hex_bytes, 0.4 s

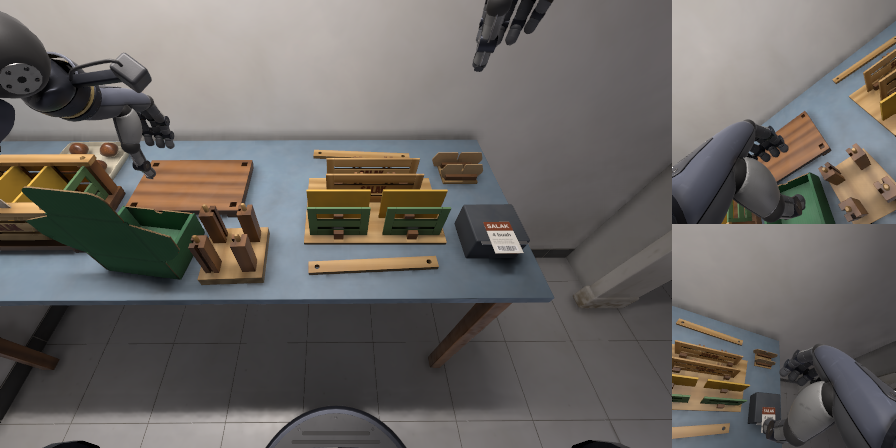R 176 143 383, 0 100 0, 40 0 92, 59, tips 15 10 124, 21 83 126, 4 85 125, -12 85 122, -27 88 109. L -289 308 386, 0 100 0, 1 0 -100, 59, tips 15 -10 124, 21 -83 126, 4 -85 125, -12 -85 122, -27 -88 109. Base. Head 0 52. Camera 609, 0 78 62, 100 0 0

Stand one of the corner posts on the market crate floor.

8008008008008008007DE80082A8018007F18008007DB8018007E78008027C68059C275C9A57FA7FF7E27CD8007D680180080F800800818801800819800803839805800800800800800
